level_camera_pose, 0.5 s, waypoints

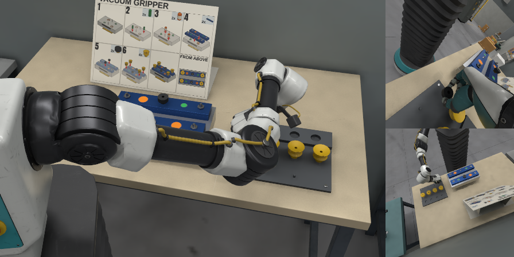R 136 870 852, 0 100 0, -99 0 -16, 14, tips 15 25 124, 15 65 126, 7 44 64, -10 42 57, -22 41 52. Base. Camera 938, 0 68 73, 100 1 0
R534718463500600500401500484014t500500500i500500500m500500500r500500500l500500500 B500500500

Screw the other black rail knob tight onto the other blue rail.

R514697468500600501400500495001t501511497i501488497m500501498r500501499l500501500
